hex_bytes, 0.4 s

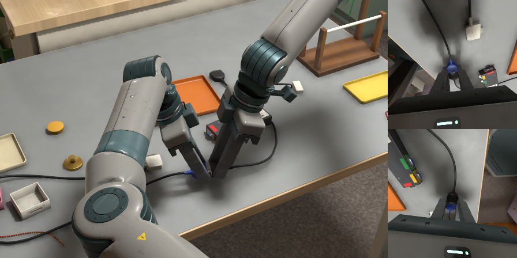R 54 820 843, -30 95 -6, 18 0 -98, 33. L 17 818 837, 38 92 7, -18 0 98, 33. Camera 860, 0 65 76, 100 0 0

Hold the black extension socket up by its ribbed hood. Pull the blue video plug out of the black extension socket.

7A58066DD800800800D1C7C37F66CE800800800FFC
